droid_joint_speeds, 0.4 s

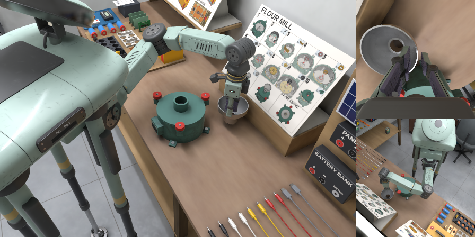R joints -5 104 72 105 71 103 154, 523 -349 915, 0 0 -100, -98 -21 0, 21. Torso joints 551. Base. Camera -224 -598 1651, 59 38 -71, 53 -85 0

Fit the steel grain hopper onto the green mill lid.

[-0.02, -0.04, 0.05, 0.06, 0.05, -0.05, -0.01, 1.00, 0.000, 0.000, 0.000, 0.000]
